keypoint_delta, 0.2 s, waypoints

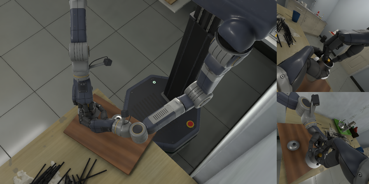R -101 1195 548, -1 100 1, 13 1 -99, 21, tips 15 29 125, 24 65 125, 7 64 125, -10 41 65, -22 40 58. L -97 1233 541, -48 31 82, 86 0 50, 50, tips 15 -14 124, 24 -79 126, 6 -80 125, -10 -43 56, -22 -42 51. Base. Camera 1363, 8 89 45, 100 -9 0

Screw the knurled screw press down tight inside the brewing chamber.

R500499500491501491510500506t499501499i500499500r500499501l500500501 L500499500488503493513502507t501479496i499512498m499510498r500500500l500500500 B499500500
